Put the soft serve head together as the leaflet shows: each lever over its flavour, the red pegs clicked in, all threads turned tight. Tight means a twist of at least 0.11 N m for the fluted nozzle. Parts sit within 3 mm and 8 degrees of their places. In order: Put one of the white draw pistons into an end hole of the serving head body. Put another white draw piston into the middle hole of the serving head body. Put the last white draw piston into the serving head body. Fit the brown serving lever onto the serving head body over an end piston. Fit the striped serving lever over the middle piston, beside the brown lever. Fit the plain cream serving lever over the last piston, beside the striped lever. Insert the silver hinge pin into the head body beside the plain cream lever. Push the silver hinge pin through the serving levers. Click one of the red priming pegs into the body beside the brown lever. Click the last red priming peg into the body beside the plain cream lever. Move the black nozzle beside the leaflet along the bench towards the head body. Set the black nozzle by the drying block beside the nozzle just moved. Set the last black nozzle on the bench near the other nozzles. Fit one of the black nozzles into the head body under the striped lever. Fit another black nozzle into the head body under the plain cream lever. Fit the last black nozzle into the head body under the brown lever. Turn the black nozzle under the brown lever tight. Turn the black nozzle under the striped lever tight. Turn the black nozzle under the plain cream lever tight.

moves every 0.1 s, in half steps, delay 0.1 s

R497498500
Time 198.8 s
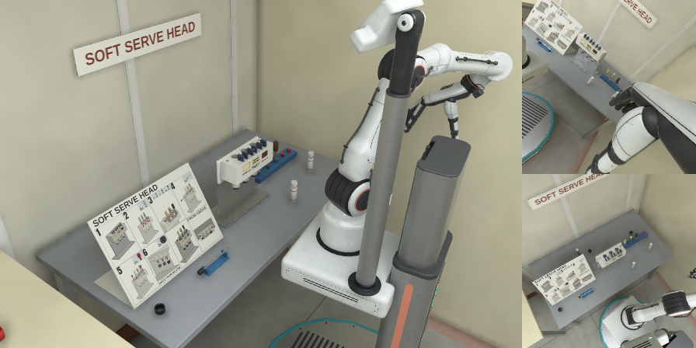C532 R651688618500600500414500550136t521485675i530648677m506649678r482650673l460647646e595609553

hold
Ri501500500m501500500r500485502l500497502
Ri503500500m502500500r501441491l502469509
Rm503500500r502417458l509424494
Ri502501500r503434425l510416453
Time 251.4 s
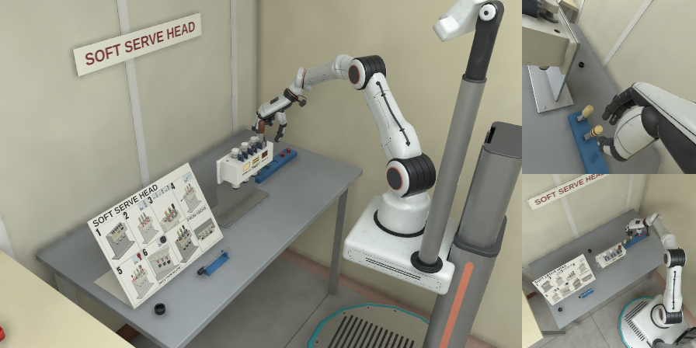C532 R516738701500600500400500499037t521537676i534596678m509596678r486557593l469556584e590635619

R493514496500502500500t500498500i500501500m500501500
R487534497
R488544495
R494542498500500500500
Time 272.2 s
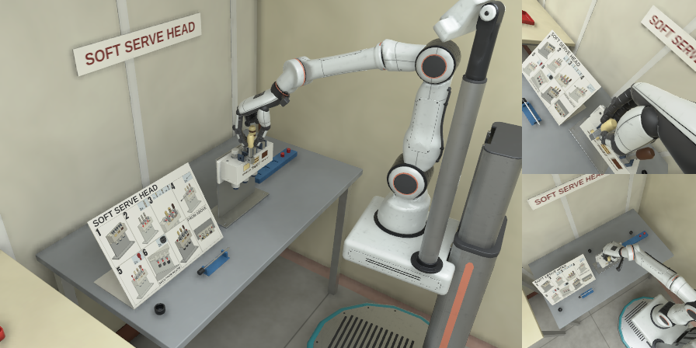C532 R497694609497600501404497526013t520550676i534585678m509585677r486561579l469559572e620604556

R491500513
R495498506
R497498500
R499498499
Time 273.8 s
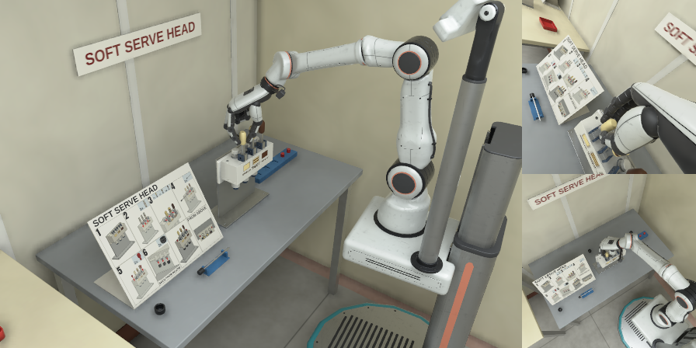C532 R491694616498600499400498506013t521550676i534585678m509584677r486561579l469559572e607604565

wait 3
Rt502512497i498493498m500495498
Rt499500500i500499500m500499500
R503502500t500499500i500501500m500501500
Rt500499500i500502500m500502500
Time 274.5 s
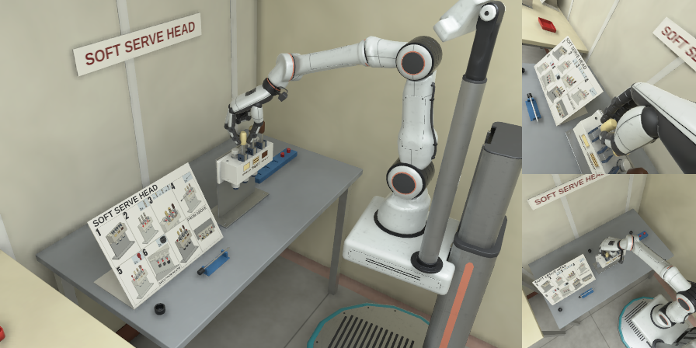C532 R491694616496600500400496506015t521549676i534585678m509585677r486561579l469559572e609604563

Rt500499500i500502500m500502500
Rt500498500i500502500m500503500
Rt501490500i500509500m500509500r500498505l501498504
Ri499508500l500498504
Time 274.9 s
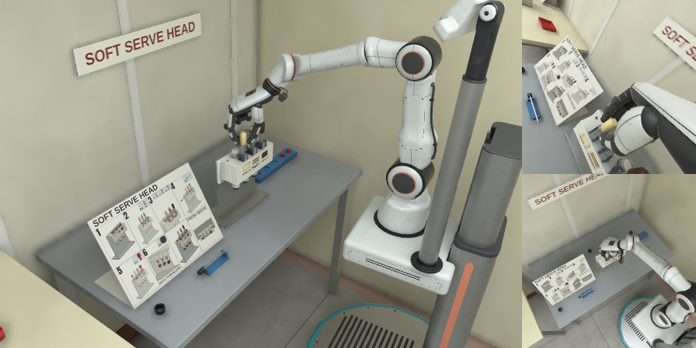C532 R491695615496600500400496506020t520547676i535588678m509588677r486561579l469559572e609604563

Ri499505500r500496506l501497508
Rm500501501r500498508l500499505
Rl500500504
Rr500501505l501500502
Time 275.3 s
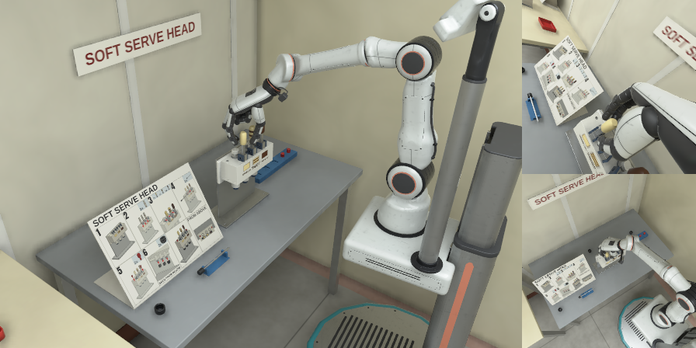C532 R491695615496600500400496506036t521538676i534596678m509596678r486557588l469556580e609604563

Rr500500503l501500502
Rl501500502
Rl500500502
R501484501l500499502
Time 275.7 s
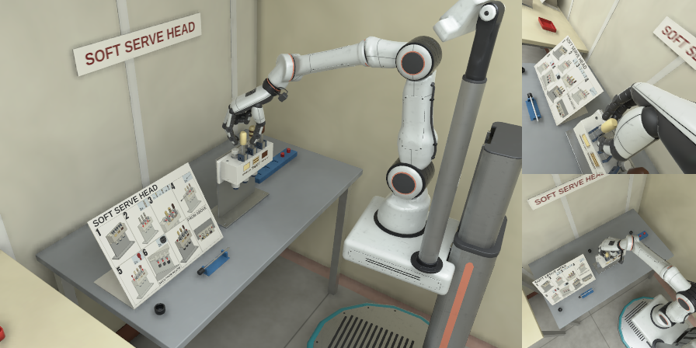C532 R491695615496600500400496506037t521538676i534596678m509596678r486557593l470556583e609604563

R500458500
R501442499r500500501
R503444500
R503462500
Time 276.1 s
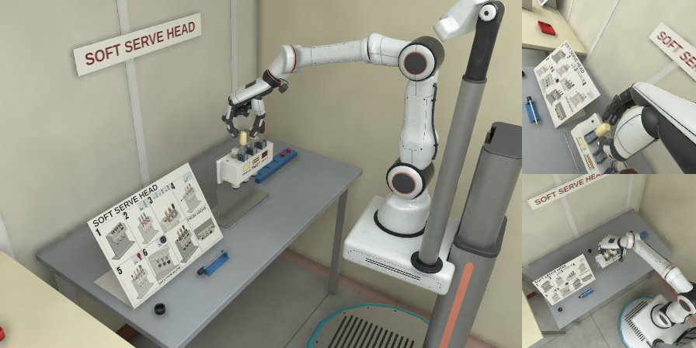C532 R491686615496600500400496506037t521538676i534596678m509596678r486557594l469555585e611604562

R501482501
hold
hold
hold
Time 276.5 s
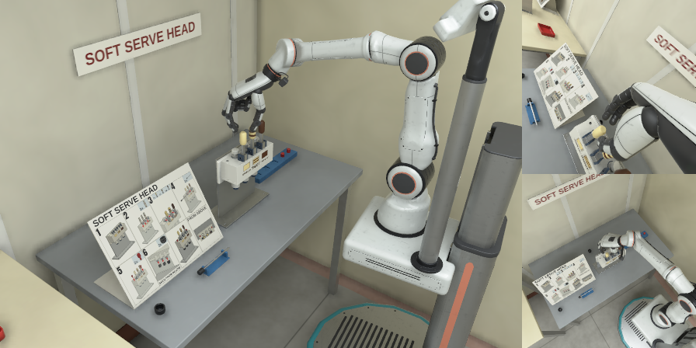C532 R491683616496600500400496506037t521538676i534596678m509596678r486557594l469555585e611604562

Rt500498501i500503501m500499499
Rt500487503i498516503m499488492
Rt500471503i496534503m498473468
Rt500457499i491540498m499472448
Rt501466497i493533495m503485447
